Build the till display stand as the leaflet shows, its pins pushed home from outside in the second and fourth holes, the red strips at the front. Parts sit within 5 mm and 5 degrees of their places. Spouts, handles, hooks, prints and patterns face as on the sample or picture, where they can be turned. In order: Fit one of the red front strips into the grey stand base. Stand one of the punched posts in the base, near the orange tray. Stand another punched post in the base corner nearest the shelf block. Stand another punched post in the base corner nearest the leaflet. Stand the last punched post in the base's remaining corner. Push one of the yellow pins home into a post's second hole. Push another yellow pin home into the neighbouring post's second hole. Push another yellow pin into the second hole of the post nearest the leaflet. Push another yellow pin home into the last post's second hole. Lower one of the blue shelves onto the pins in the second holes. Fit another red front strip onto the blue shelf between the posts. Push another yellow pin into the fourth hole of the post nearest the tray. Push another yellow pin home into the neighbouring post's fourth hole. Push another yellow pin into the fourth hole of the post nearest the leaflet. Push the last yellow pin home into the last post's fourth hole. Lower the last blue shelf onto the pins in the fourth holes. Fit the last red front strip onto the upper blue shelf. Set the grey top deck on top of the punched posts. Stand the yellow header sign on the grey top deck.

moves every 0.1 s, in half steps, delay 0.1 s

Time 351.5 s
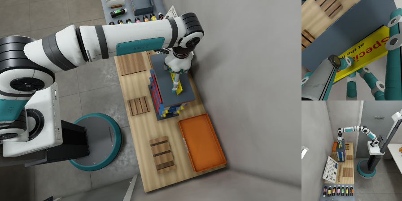C571 R531637334505600507597493524001t500492646i599467640m506507646r495507646l411471645e431569296

R497506506492500498500
R498502501497500499500
hold
hold
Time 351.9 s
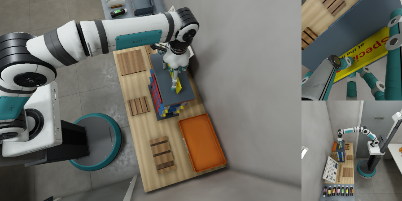C571 R531639336507600501597493524001t500492646i599467640m506507646r495507646l411471645e431569298

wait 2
R496498497
Rt500521485m490488490r513483486
Rt500507496m496496497r505494496
R498498496t500499500m500501500r499500500
hold
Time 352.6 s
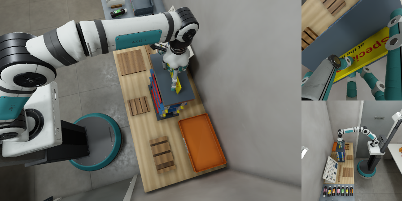C571 R531639336507600501597493524003t500491646i599467640m506508646r494507646l411471645e431569298

Rt500500499m500500499r500500499
Rt500500499m500500499r500500499
Rt500498499m501502499r499502499
Rt500497500m501502500
Rt500497500
